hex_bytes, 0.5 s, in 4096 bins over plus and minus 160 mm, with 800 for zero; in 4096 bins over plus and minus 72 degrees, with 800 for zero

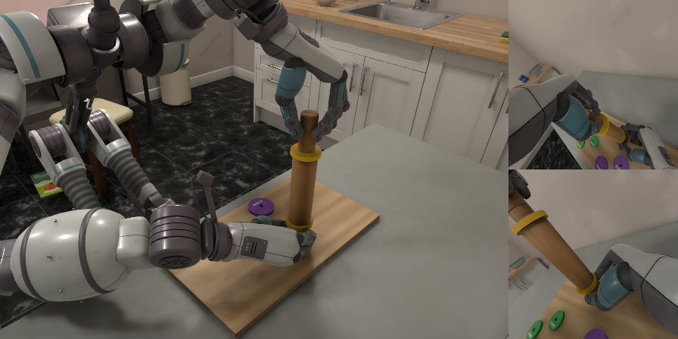R 91 526 589, 48 46 74, 84 -1 -54, 11, tips 22 35 153, 23 78 155, 9 56 79. L 95 304 594, 0 100 1, -99 0 -14, 15, tips 23 -39 152, 34 -70 153, 9 -81 155. Camera 1411, 1 55 84, 100 -2 0

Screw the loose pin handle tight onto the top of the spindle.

801800802800800800FFF8008008008008008008008008007FE80D80480C800DE7FED8008008007FC7F7812800800800
